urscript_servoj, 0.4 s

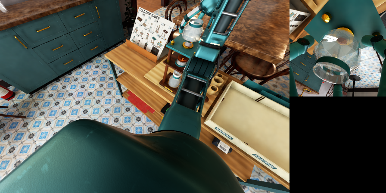R joints -11 79 80 18 -111 -165, 615 179 413, 2 32 -95, -96 -26 -11, 99, tips 0 -57 152, 50 29 152, -50 29 153. Torso joints 570. Base. Head 38 59. Camera 84 42 670, 41 32 -85, 62 -79 0
servoj([-0.1864, 1.3772, 1.3879, 0.3118, -1.9334, -2.8865])
rq_move(85)
set_thumb([0.000, -0.057, 0.152])
set_index([0.050, 0.029, 0.152])
set_middle([-0.050, 0.029, 0.153])
set_torso([0.570])
set_base([0.000, 0.000, 0.0000])
set_head([0.6646, 1.0236])

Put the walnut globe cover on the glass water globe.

servoj([-0.1868, 1.5038, 1.2666, 0.3122, -1.9384, -2.8846])
set_index([0.050, 0.028, 0.152])
set_middle([-0.051, 0.030, 0.152])
set_base([0.000, 0.000, 0.0001])
